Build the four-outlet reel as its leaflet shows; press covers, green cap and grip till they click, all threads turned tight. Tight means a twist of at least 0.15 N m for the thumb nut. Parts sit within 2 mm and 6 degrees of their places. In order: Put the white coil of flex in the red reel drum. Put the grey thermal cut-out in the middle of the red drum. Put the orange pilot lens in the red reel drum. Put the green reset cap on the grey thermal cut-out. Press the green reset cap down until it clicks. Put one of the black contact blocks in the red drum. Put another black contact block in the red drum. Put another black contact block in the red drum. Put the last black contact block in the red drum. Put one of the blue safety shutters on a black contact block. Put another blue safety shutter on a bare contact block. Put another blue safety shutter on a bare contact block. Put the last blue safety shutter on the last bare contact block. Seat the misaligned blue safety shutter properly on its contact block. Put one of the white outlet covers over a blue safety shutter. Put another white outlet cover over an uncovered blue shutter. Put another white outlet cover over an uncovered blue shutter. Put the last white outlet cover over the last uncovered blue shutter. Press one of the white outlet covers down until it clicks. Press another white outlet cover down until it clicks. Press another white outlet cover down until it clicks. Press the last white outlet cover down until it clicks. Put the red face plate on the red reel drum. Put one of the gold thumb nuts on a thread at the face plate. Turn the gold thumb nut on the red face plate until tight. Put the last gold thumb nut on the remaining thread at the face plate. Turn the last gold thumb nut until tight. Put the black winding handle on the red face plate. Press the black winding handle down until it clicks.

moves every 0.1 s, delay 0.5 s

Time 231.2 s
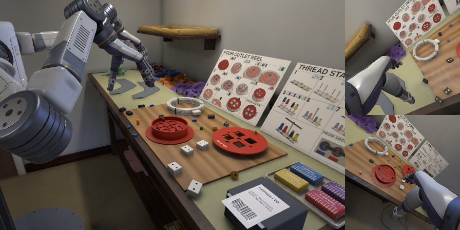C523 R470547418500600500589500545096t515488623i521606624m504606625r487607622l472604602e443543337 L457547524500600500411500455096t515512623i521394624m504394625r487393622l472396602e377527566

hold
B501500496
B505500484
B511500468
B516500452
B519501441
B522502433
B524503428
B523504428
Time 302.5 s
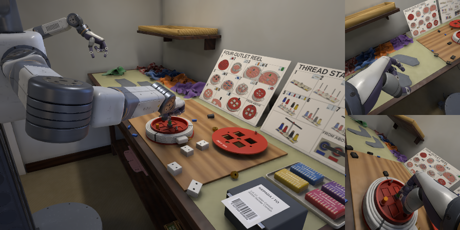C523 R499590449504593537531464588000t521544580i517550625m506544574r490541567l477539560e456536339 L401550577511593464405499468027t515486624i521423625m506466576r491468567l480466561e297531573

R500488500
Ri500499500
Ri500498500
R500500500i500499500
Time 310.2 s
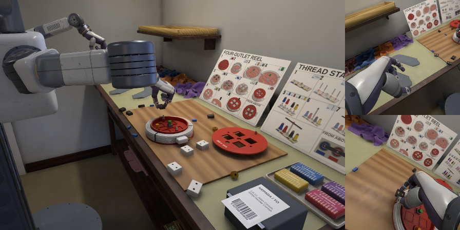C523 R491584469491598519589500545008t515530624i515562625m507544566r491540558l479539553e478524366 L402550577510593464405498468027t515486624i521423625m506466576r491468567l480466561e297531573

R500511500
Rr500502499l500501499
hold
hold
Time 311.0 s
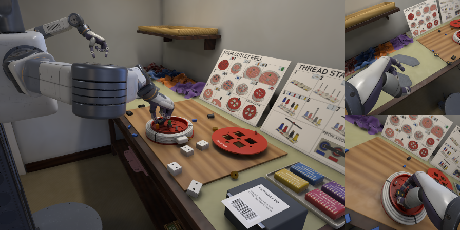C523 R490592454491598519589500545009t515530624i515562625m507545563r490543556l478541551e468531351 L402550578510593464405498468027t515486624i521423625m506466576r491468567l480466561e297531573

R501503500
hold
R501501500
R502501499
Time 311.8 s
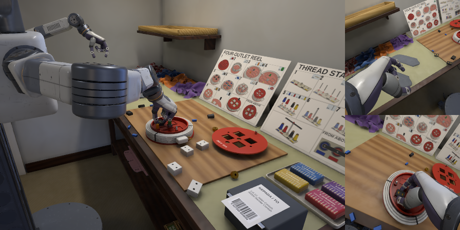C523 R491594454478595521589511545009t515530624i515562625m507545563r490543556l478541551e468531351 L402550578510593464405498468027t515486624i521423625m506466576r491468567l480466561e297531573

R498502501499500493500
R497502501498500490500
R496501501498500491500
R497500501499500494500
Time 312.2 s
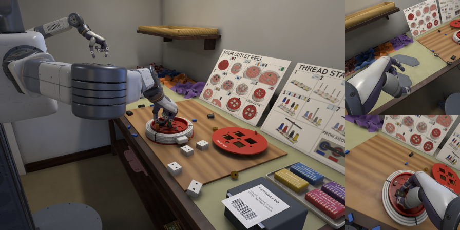C523 R491594454478595521589511545009t515530624i515562625m507545563r490543556l478541551e468531351 L402550578510593464405498468027t515486624i521423625m506466576r491468567l480466561e297531573

hold
hold
hold
R500500500t501505499i501496499
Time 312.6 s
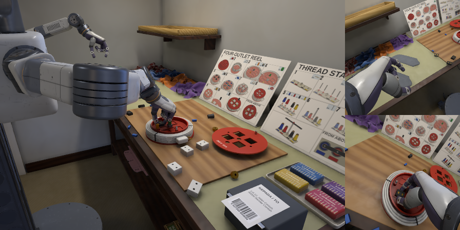C523 R491595454488598518589502545009t515529624i515562625m507545563r490543556l478541551e469532352 L402550578510593464405498468027t515486624i521423625m506466576r491468567l480466561e297531573

Rt499500500i500499500
Rt500498500i500502500
Rt500496500i500504500
hold
Rm500500501
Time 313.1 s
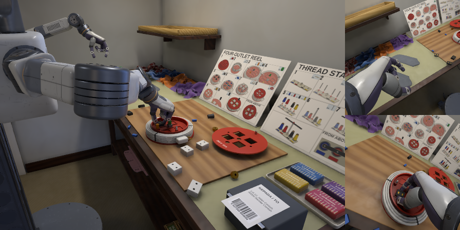C523 R490595454490598518589501545009t515530624i515562625m507545563r490543556l478541551e469532352 L402550578510593464405498468027t515486624i521423625m506466576r491468567l480466561e297531573

Ri500502500m500499505r500499502l500499501
Rm500498507r500498506l500498505
R500496500m500498508r500498504l500499504
R500488500m500500505r500498507l501499506
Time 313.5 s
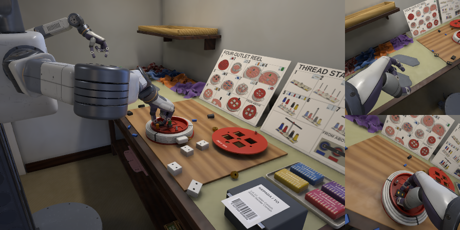C523 R490595454490598518589501545013t515527624i515565625m507545563r490543556l478541551e469532352 L402550578510593464405498468027t515486624i521423625m506466576r491468567l480466561e297531573

R497480503499499499500m499501505e501491503
R493475508498499498500m499500502r500499505l501499504e506486510
R485477519494498496500t500501500m500500502l500500502
R475486531490496494500m500500501
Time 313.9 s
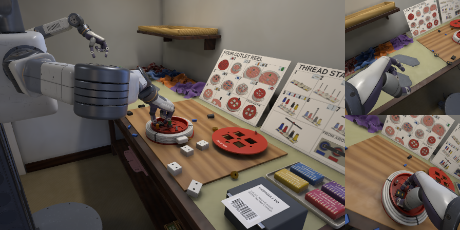C523 R490595454490598518589501545015t515525624i515568625m507543568r490542559l478540553e469532352 L402550578510593464405498468027t515486624i521423625m506466576r491468567l480466561e297531573

R467494541486494492500l500500501
R465499545485494491500e535472588
R464500545485494490500e526471596
R463500545485494490500e515474601
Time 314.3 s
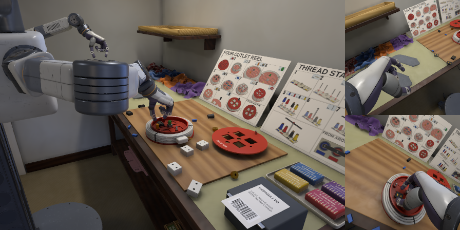C523 R489587456492598516589500546015t515525624i515568625m506543573r490540565l479539558e471527355 L402550577510593464405498468027t515486624i521423625m506466576r491468567l480466561e297530573

R463501544485494491500e504480600
R464503543485494491500e494485596
R466507540486494491500e487493588
R469511536488494492500e482499577
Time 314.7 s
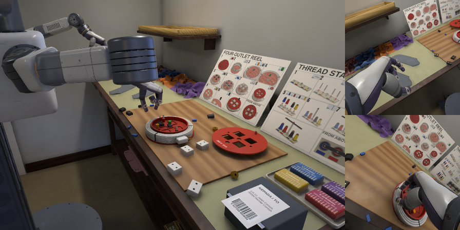C523 R477585471502600498585499552015t515526624i515568625m506543574r490540566l479539560e485517386 L402550578510593464405498468027t515486624i521423625m506466576r491468567l480466561e297530573

R475512529491496494500e482501559
R482511521494497495500e484503543
R489508514496498496500
R495504506
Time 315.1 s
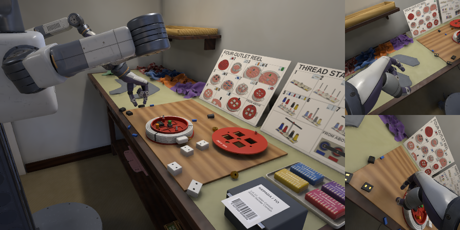C523 R464585487515597479581500559015t515526624i515568625m506543574r490540566l479539560e484511424 L402550578510593464405498468027t515486624i521423625m506466576r491468567l480466561e297531573

hold
hold
hold
hold
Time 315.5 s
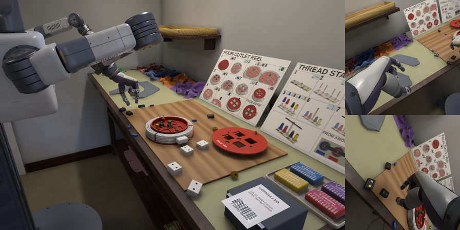C523 R455589497525592469578500563015t515526624i515568625m506543574r490540566l479539560e478512443 L402550578510593464405498468027t515486624i521423625m506466576r491468567l480466561e297531573

R497507500500499500500t500498500i500502500
R494515499
R492521499500498501500t500498500
R493521499
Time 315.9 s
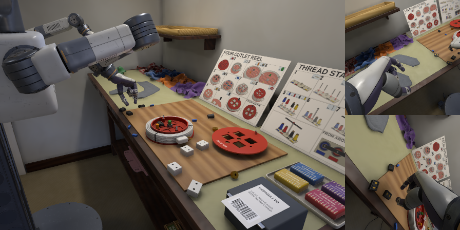C523 R455590498526591468577500563015t515526624i515568625m506543574r490540566l479539560e477512443 L402550577510593464405498468027t515486624i521423625m506466576r491468567l480466561e297531573

R496520499
R498517499
R500510500
hold
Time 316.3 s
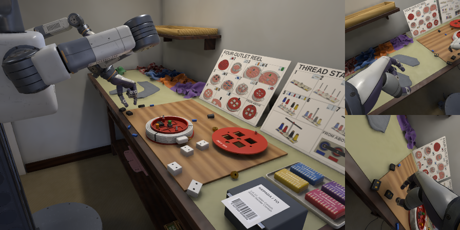C523 R453594498526591468577500564017t515525624i516570625m506543574r490540566l479539560e477515445 L402550578510593464405498468027t515486624i521423625m506466576r491468567l480466561e297531573

hold
hold
Rt500506500i499495500
R500500500
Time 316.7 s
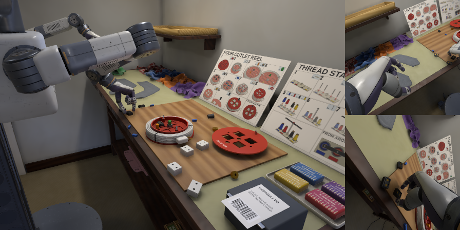C523 R452601497526591469576501565018t515524624i516570625m506543574r490540566l479539560e477520447 L402550578510593464405498468027t515486624i521423625m506466576r491468567l480466561e297531573

Ri500495500
Rt500505500i501494500
Rt500504500i501494500
Rt500501499i500498499
Rt500505498i500494498m500500499r500501499l500500499
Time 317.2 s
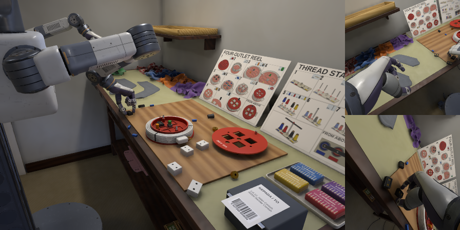C523 R452601497526591469576501565012t515528624i515567626m506543574r490540566l479539560e477520447 L402550578510593464405498468027t515486624i521423625m506466576r491468567l480466561e297531573

Rt501508497i501491497m500500497r500500497l501500497
R500496500t501509498i501492498
R500488500m500500497r500500497
R500475500i501492498m500500497r500500497l501501497e499482494
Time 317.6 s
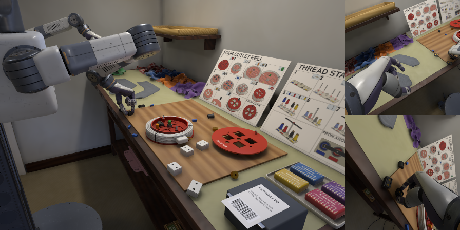C523 R452601497526591469576501565009t515530625i515564626m506543574r490540566l479539560e477520447 L402550578510593464405498468027t515486624i521423625m506466576r491468567l480466561e297530573

R501464499m500500497r500500497e498474490
R509462492501501499500m500500497r500500497
R523469480500503499500m500500497r500500497l500500498
R535481469500504500500
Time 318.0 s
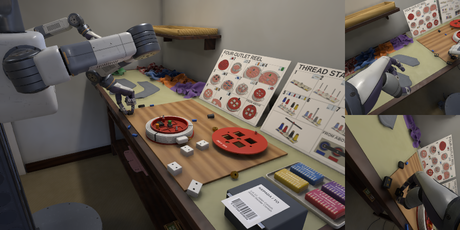C523 R452599497526591469576501565008t515530624i515563625m506544571r490540563l479539557e477519447 L402550578510593464405498468027t515486624i521423625m506466576r491468567l480466561e297531573

R543491464500505501500m500500497r500501497l500500498
R544498462500506500500e515498443
R544501462500506500500m500500497l500501499e510499444
R544500462499505499500e507500443
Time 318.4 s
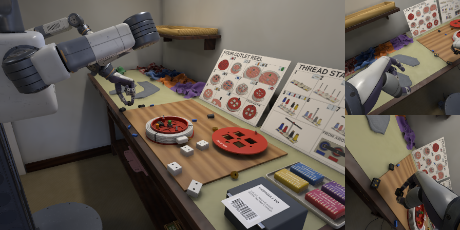C523 R455586494526591469577499564008t515530624i515563625m506544568r491540560l479540554e479510439 L402550578510593464405498468027t515486624i521423625m506466576r491468567l480466561e297530573

R544500462500505500500m500501498r499501499l500501499e503503442
R544500462500505500500
R544500462500506500500
R545500462500505499500r500502499l500501500
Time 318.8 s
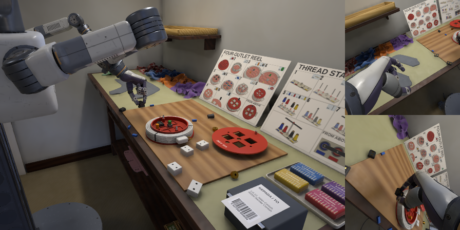C523 R472584480523592467582500558008t515531624i515563625m506544565r491541557l479540552e484508417 L402550578510593464405498468027t515486624i521423625m506466576r491468567l480466561e297530573

R544500462500505499500e491508451
R541504464500505500500e490508458
R535510469500505500500
R525518478
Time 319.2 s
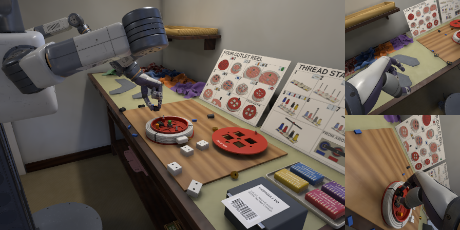C523 R489584465521592466585500552008t515531624i515563625m506545563r490541556l478541551e485511394 L402550577510593464405498468027t515486624i521423625m506466576r491468567l480466561e297530573

R513521490
R504518498
R500510501e502507502
Re501505500
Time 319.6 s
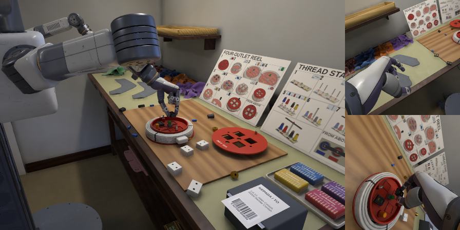C523 R505586451518592464589500546008t515531624i515563625m506545563r490543556l478542551e481514377 L402550577510593464405498468027t515486624i521423625m506466576r491468567l480466561e297530573

hold
hold
hold
hold
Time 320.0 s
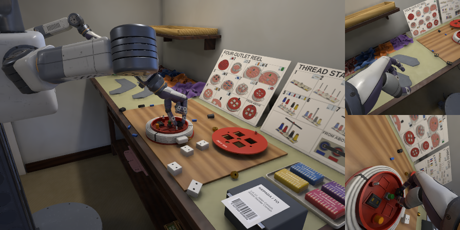C523 R508592448518592464589500545008t515531624i515563625m506545563r490543556l478542551e481518376 L402550578510593464405498468027t515486624i521423625m506466576r491468567l480466561e297530573

R501502499501501507500
R503503498502501513500
R503503498502501512500
R502503499
hold
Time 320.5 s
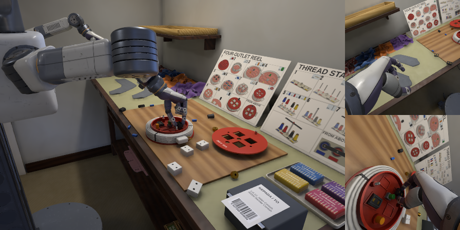C523 R508592448518592464589500545008t515531624i515563625m506545563r490543556l478542551e481519375 L402550578510593464405498468027t515486624i521423625m506466576r491468567l480466561e297530573

hold
R502500500
R503501499
hold
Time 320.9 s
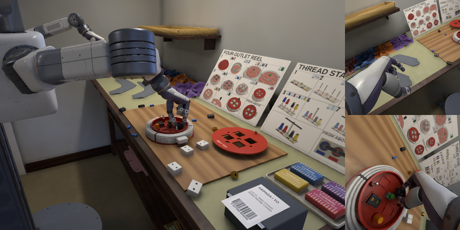C523 R508594448506594466589510545008t515531624i515563625m506545563r490543556l478542551e481520373 L402550577510593464405498468027t515486624i521423625m506466576r491468567l480466561e297530573

R500502500500500499500
R499502500499500496500
R498503501498500493500
R497502501498500491500
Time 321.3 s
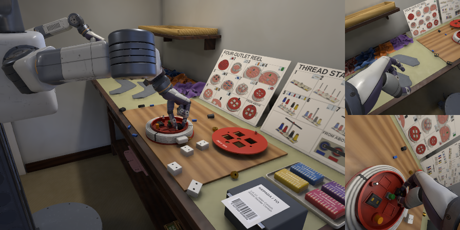C523 R509594448506594466589511544009t515530624i515563625m506545563r490543556l478542551e481520373 L402550578510593464405498468027t515486624i521423625m506466576r491468567l480466561e297530573

R497502501498500491500
R498501500499500494500
hold
hold
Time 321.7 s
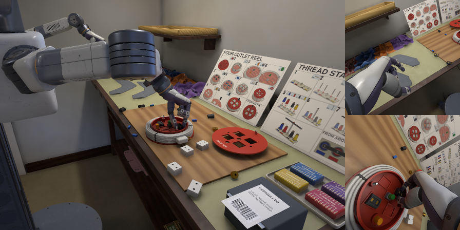C523 R509595447509593465589508544009t515530624i515563625m506545563r490543556l478542551e481520374 L402550578510593464405498468027t515486624i521423625m506466576r491468567l480466561e297530573

Rt500507498i501494498
Rt500502500i500498500
Rt500499500i500501500
Rt500496500i500503500
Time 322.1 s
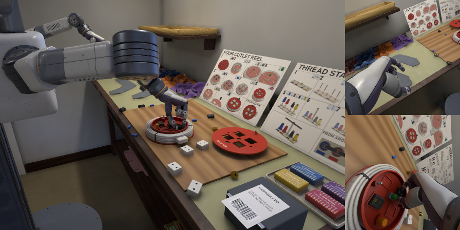C523 R508595448518591463590500544009t515530624i515563625m506545563r490543556l478542551e482521376 L402550578510593464405498468027t515486624i521423625m506466576r491468567l480466561e297530573

Rt500496500i500504500
Ri500503500
Rm500499504r500498504l501498502
Rm500499506l500499503
R500498500r500498507l501498505
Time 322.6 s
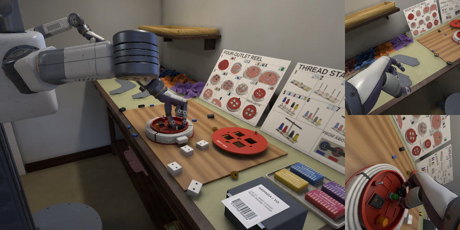C523 R508595448518591463590500544011t515529625i515564626m506545563r490543556l478542551e482521376 L402550578510593464405498468027t515486624i521423625m506466576r491468567l480466561e297530573

R500491500m500500504l500499504
R499483501r500500503
R495476505500497500500m500500502r500500502l500500502e497489497
R490475509500493500500m500500502r500500502e496486498
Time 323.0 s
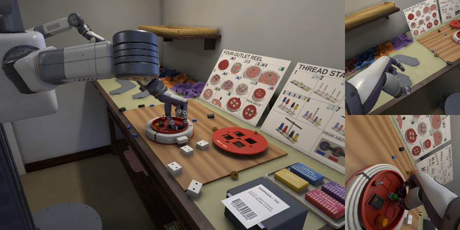C523 R508595448518591463590500544015t515526625i515567626m506544564r490542557l479541552e482521376 L402550578510593464405498468027t515486624i521423625m506466576r491468567l480466561e297530573

R484482514501487501500m500500502l500500502
R480491517501483501500m500500502r500500502
R478497519502480501500m500500502
R478500520502479502500m500500502
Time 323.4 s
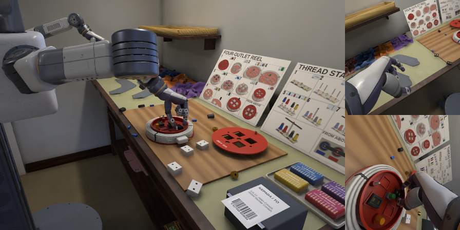C523 R508591448518591464590500544015t515526625i515568626m507544569r490541563l478540557e481519375 L402550578510593464405498468027t515486624i521423625m506466576r491468567l480466561e297530573

R477501521502479502500m500500502
R476500521501480502500e501498503
R476500521502480501500e501497504
R477500521502479502500
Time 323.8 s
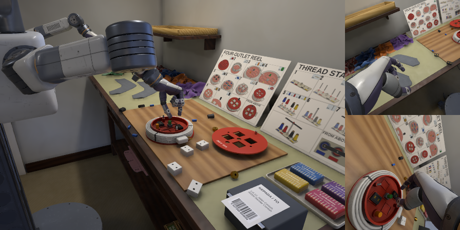C523 R502585454523592468580500560015t515526625i515568626m507543572r490541565l478540559e480516374 L402550578510593464405498468027t515486624i521423625m506466576r491468567l480466561e297531573

R477500521501479502500
R477500521501479502500
R477500521501480502500
R478500521501480503500
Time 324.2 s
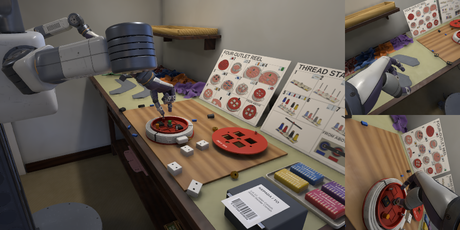C523 R493585462529593477561501580015t515526625i515568626m507543574r490541566l478540559e480516375 L402550578510593464405498468027t515486624i521423625m506466576r491468567l480466561e297530573

R478500521501480503500e502494511
R478500521501480502500
R478500521501480502500
R477499521500479502500
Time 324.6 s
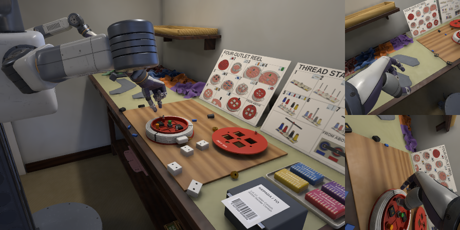C523 R484585471532594487536500593015t515526625i515568626m507543574r490541566l478540559e481516377 L402550578510593464405498468027t515486624i521423625m506466576r491468567l480466561e297530573

R477500521500479502500
R478500521500480502500
R478500521500480503500
R478500522500480503500e501489524
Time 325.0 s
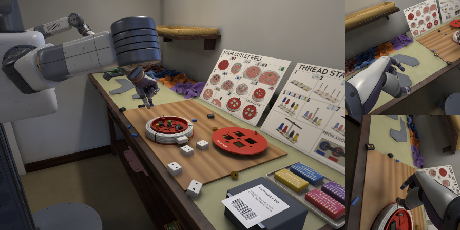C523 R476585479531595497510500600015t515526625i515568626m507543574r490541566l478540559e482513382 L402550578510593464405498468027t515486624i521423625m506466576r491468567l480466561e297530573

R478500522499479502500
R478500521499479502500
R478500521499479502500
R478501521500480502500
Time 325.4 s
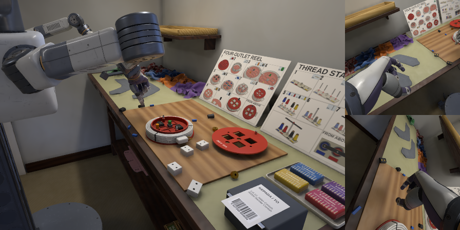C523 R467585488529596505482500598015t515526625i515568626m507543574r490541566l478540559e484511389 L402550578510593464405498468027t515486624i521423625m506466576r491468567l480466561e297530573

R478503522499479502500
R479505521499479502500
R479509521499479502500
R479511520499480502500e504523530
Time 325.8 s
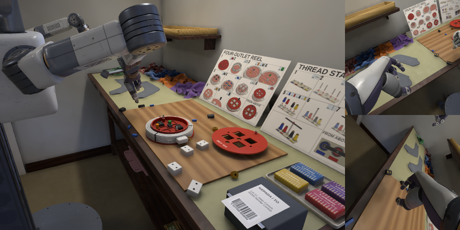C523 R458585497523597511455501589015t515526625i515568626m507543574r490541566l478540559e484508399 L402550578510593464405498468027t515486624i521423625m506466576r491468567l480466561e297531573

R481511519499482501500
R484509515499485501500
R490506509500491501500
hold
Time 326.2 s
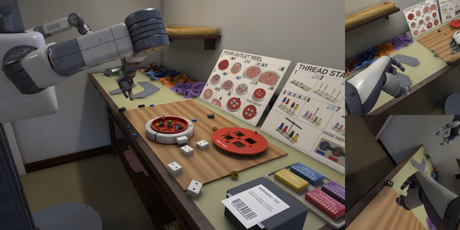C523 R449586505517597515433500574015t515526625i515568626m507543574r490541566l478540559e486514410 L402550578510593464405498468027t515486624i521423625m506466576r491468567l480466561e297531573

hold
hold
hold
R500508495t500498500i500502500
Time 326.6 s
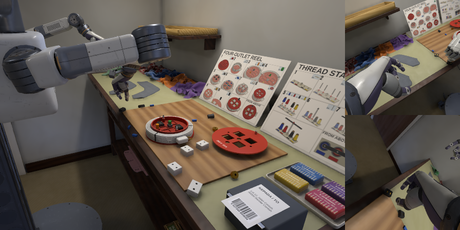C523 R442590512512598517417500556015t515526625i515568626m507543574r490541566l478540559e487521420 L402550578510593464405498468027t515486624i521423625m506466576r491468567l480466561e297531573

R500515490500499499500
R500520487499498500500
R500519489
R499519493e501506499
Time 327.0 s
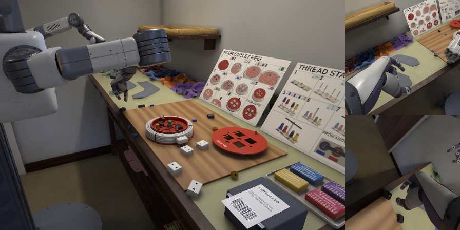C523 R442590513511598518417499555015t515526625i515568626m507543574r490541566l478540559e487521420 L402550577510593464405498468027t515486624i521423625m506466576r491468567l480466561e297531573

R499516497
R500510500
hold
hold
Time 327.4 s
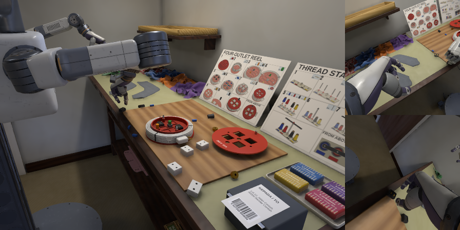C523 R442596509511598517416500554018t515524625i515570626m507543574r490541566l478540559e488525418 L402550577510593464405498468027t515486624i521423625m506466576r491468567l480466561e297531573

R500500500
hold
Rt501506500i500494500
hold
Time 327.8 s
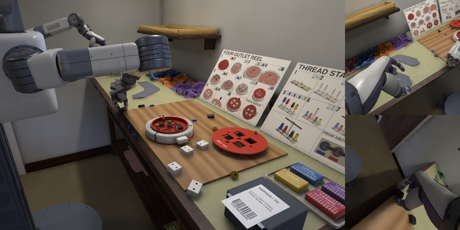C523 R441601508511598517416500554018t515524625i515570626m507543574r490541566l478540559e488526418 L402550578510593464405498468027t515486624i521423625m506466576r491468567l480466561e297530573

Rt500506500i500494500
Rt500505500i500494500
Rt500500499i501494500
Rt500504499i500495499
Rt501508498i501492497m500500497r500500497l501500498
Rt501511498
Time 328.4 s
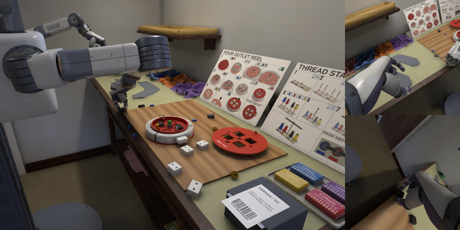C523 R441601508511598517416500554011t515528625i515565626m507543574r490541566l478540559e488526418 L402550578510593464405498468027t515486624i521423625m506466576r491468567l480466561e297530573

R500496500t501512497i501491497m500500497l501501497
R500488500t501511497m500500497r500500497
R500475499m500500497l501500498
R501463498i502490497m500500497r500500497l500500498
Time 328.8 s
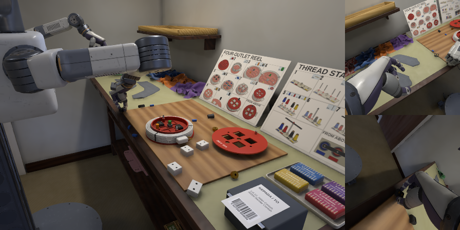C523 R441601508511598517416500554009t515528625i515562626m507543574r490541566l478540559e488526418 L402550578510593464405498468027t515486624i521423625m506466576r491468567l480466561e297530573

R508461493500496500500e500486483
R520469485500490500500t501509498m500500497r500500497l500500498
R531482477500484500500
R539493471500481500500m500500497r500501497l500501498
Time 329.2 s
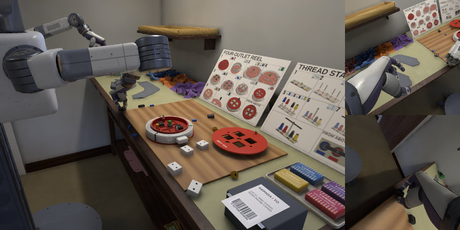C523 R441598508511598517416500554008t515530624i515563626m507544570r490541562l479540556e488524417 L402550578510593464405498468027t515486624i521423625m506466576r491468567l480466561e297530573

R542499468500480500500e502517471
R542500467500480500500m500501498l500501498e500510477
R541500467500479500500r499501499
R542501467499479500500
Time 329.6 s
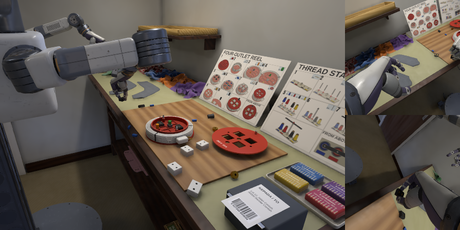C523 R446585504510598518412500547008t515530624i516562626m507544567r490540559l479540554e488523409 L402550578510593464405498468027t515486624i521423625m506466576r491468567l480466561e297530573

R543501467499479500500
R543501468499480499500e499501493
R543501468499479499500e499499496 Le500500500
R543500468499479499500e500498500
